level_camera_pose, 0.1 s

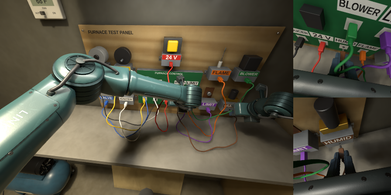R 402 375 399, 7 77 64, 99 1 -12, 12. L 151 357 448, 7 70 71, 99 1 -10, 12. Base. Head 0 35. Camera 477, 0 58 81, 100 0 0
R600594350507577564599501488012 L538589362507570571599501490012 B500500500 E500500

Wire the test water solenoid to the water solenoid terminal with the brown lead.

R601594352507576564599501488000 L538589364507570571599501489000
